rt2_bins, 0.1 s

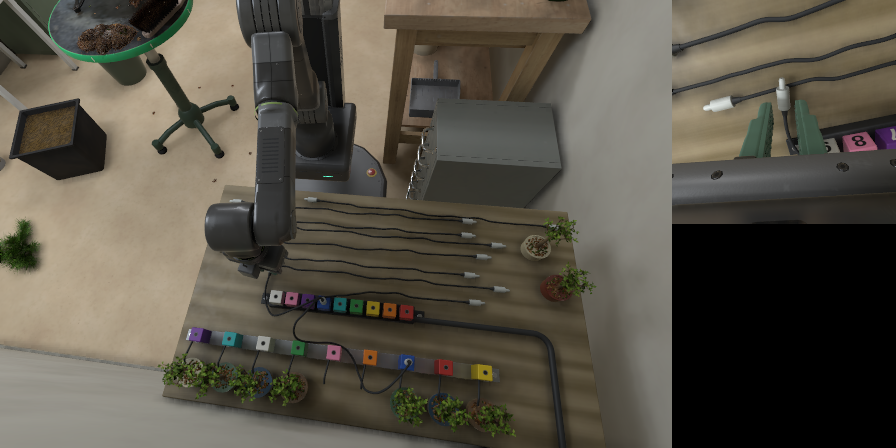R 592 2 35, 0 0 -100, 16 99 0, 20. Base. Camera 785 221 740, -40 -11 -91, -11 99 -7

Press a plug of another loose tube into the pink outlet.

0 128 128 123 128 128 128 209 128 128 128
